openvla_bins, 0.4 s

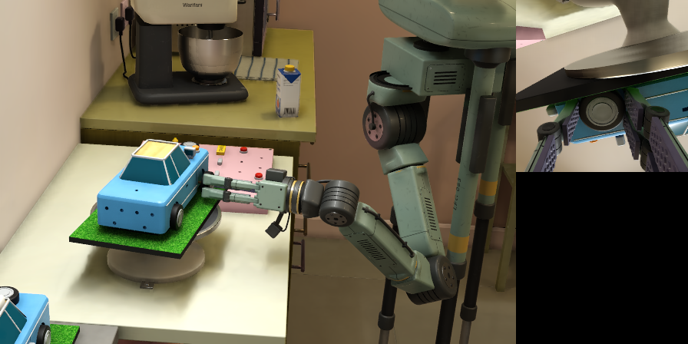R -82 25 1686, -97 -14 22, -24 11 -97, 45. Base. Camera 1662, 5 -92 -38

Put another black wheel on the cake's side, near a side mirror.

128 127 129 128 124 126 128 128 128 128
